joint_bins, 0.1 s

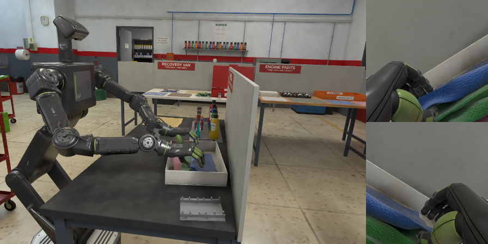R joints 42 33 -41 69 -157 19 -149, 715 -248 54, 57 15 -81, 81 8 58, 25, tips 15 27 124, 21 67 125, 4 66 125, -12 66 122, -28 69 110. L joints 62 3 -86 63 -12 -62 98, 677 -44 51, 59 -4 -81, -81 -9 -58, 24, tips 15 -27 124, 21 -67 125, 4 -66 125, -13 -67 122, -28 -69 109. Torso joints 437. Base. Camera 765 -1188 481, -12 96 -25, 99 13 4

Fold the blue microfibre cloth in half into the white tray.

128 131 127 133 130 134 129 65 128 128 128 128 128 128 128 128 128 128 128 128 128 128 128 128 129 129 133 132 125 124 65 128 128 128 128 128 128 128 128 128 128 128 128 128 128 128 128 128 128 128
